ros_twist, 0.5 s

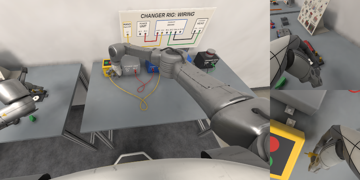R 711 115 54, 14 75 -65, -18 -62 -76, 0, tips 18 40 122, 19 63 123, 7 49 67, -11 46 60. L 563 496 156, 56 -11 -82, -20 -98 0, 10, tips 17 -32 122, 18 -70 123, 7 -47 80, -11 -43 71. Base. Head -7 53. Camera 130 -6 627, 60 -7 -80, -12 -99 0

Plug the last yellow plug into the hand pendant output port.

right_twist: {linear: {x: 0.012, y: 0.001, z: 0.001}, angular: {x: 0.00, y: 0.00, z: 0.00}}
right_gripper: {position: 0.000}
right_thumb: {thumb_x: 0.000, thumb_y: -0.002, thumb_z: 0.000}
right_index: {index_x: 0.000, index_y: 0.002, index_z: 0.000}
right_middle: {middle_x: 0.000, middle_y: 0.000, middle_z: 0.000}
right_ring: {ring_x: 0.000, ring_y: 0.000, ring_z: 0.000}
left_twist: {linear: {x: 0.000, y: 0.000, z: 0.000}, angular: {x: 0.00, y: 0.00, z: 0.00}}
left_gripper: {position: 0.010}
left_thumb: {thumb_x: 0.000, thumb_y: 0.000, thumb_z: 0.000}
left_index: {index_x: 0.000, index_y: 0.000, index_z: 0.000}
left_middle: {middle_x: 0.000, middle_y: 0.000, middle_z: 0.000}
left_ring: {ring_x: 0.000, ring_y: 0.000, ring_z: 0.000}
cmd_vel: {linear: {x: 0.000, y: 0.000}, angular: {z: 0.000}}
head: {pan: 0.00, tilt: 0.00}
